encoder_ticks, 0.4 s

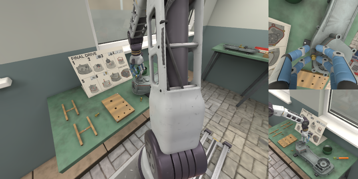R joints 29 23 103 -6 53 134, 766 -274 128, -2 -9 -100, -93 -36 5, 15, tips 18 -16 146, 18 15 146, -18 15 146, -18 -15 146. Torso joints 328. Base. Head -39 40. Camera 303 136 490, 59 -48 -64, -63 -77 0
2373,2304,3222,1978,2653,3569,15,18,-16,146,18,15,146,-18,15,146,-18,-15,146,328,0,0,2048,1601,2504

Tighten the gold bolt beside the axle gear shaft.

2375,2300,3227,2004,2636,3289,19,18,-17,146,18,17,146,-18,18,146,-18,-18,147,328,0,0,2048,1601,2504
